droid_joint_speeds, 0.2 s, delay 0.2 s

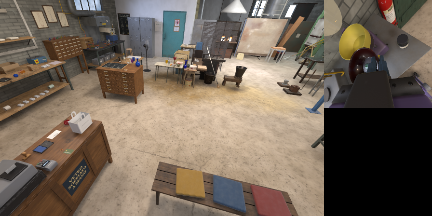R joints 17 0 2 33 16 1 5, 518 -137 1174, 69 -15 -71, -51 -79 -34, 11. Torso joints 107. Base. Camera -583 464 2071, -79 -17 -58, -23 97 3

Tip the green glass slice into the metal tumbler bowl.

[-0.07, 0.19, -0.19, -0.24, 0.11, 0.16, 0.16, 1.00, 0.000, 0.000, 0.000, 0.00]
